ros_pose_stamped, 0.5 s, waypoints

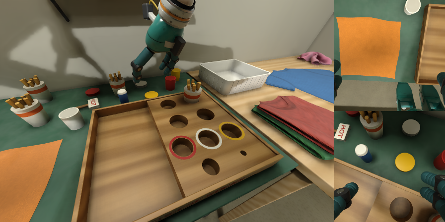R 512 -102 137, 47 21 -86, 42 -91 0, 85, tips 0 -52 145, 12 50 147, -12 50 147. L 383 216 272, 0 0 -100, 0 -100 0, 126, tips 0 75 145, 12 -74 147, -12 -74 147. Base. Head -20 40. Camera 188 -29 271, 72 -26 -64, -34 -94 0
right_pose: {position: {x: 0.5124, y: -0.1021, z: 0.1369}, orientation: {x: -0.941, y: -0.209, z: -0.260, w: 0.056}}
right_gripper: {position: 0.0851}
right_thumb: {thumb_x: 0.0000, thumb_y: -0.0517, thumb_z: 0.1453}
right_index: {index_x: 0.0115, index_y: 0.0505, index_z: 0.1466}
right_middle: {middle_x: -0.0115, middle_y: 0.0505, middle_z: 0.1466}
left_pose: {position: {x: 0.3826, y: 0.2160, z: 0.2715}, orientation: {x: 1.000, y: 0.000, z: 0.001, w: 0.001}}
left_gripper: {position: 0.1261}
left_thumb: {thumb_x: 0.0000, thumb_y: 0.0751, thumb_z: 0.1454}
left_index: {index_x: 0.0115, index_y: -0.0740, index_z: 0.1466}
left_middle: {middle_x: -0.0115, middle_y: -0.0740, middle_z: 0.1466}
base: {forward: 0.0000, left: 0.0000, turn_left: 0.000}
head: {pan: -0.350, tilt: 0.700}

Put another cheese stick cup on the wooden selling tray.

right_pose: {position: {x: 0.6201, y: -0.0017, z: 0.1091}, orientation: {x: -0.947, y: -0.126, z: -0.293, w: 0.039}}
right_gripper: {position: 0.0857}
right_thumb: {thumb_x: 0.0000, thumb_y: -0.0516, thumb_z: 0.1453}
right_index: {index_x: 0.0115, index_y: 0.0504, index_z: 0.1465}
right_middle: {middle_x: -0.0115, middle_y: 0.0504, middle_z: 0.1466}
left_pose: {position: {x: 0.3826, y: 0.2159, z: 0.2717}, orientation: {x: 1.000, y: 0.000, z: 0.001, w: 0.001}}
base: {forward: 0.0002, left: 0.0000, turn_left: 0.000}
